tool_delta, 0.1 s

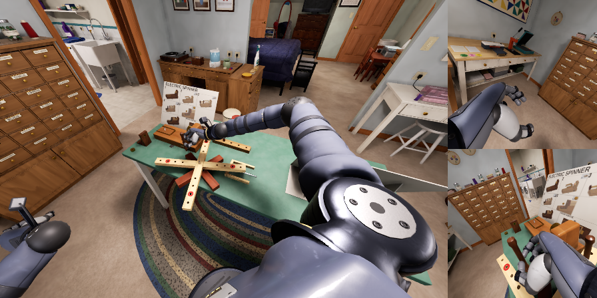R -201 508 539, -73 57 -38, -46 0 89, 2, tips 18 34 106, 18 57 108, 7 44 65, -10 41 57, -22 41 52. L -607 506 179, -48 57 66, 81 0 59, 49, tips 15 -15 124, 24 -78 126, 6 -78 125, -10 -40 66, -21 -39 59. Base. Head -36 45. Camera 665, 0 71 71, 100 0 0

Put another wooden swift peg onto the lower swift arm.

R524509547506500496498t500503498i501495498m500500500r500500500l500500500 L500500500500500500499t500500500i500500500m500500500r500500500l501500500 B500500500 E501500
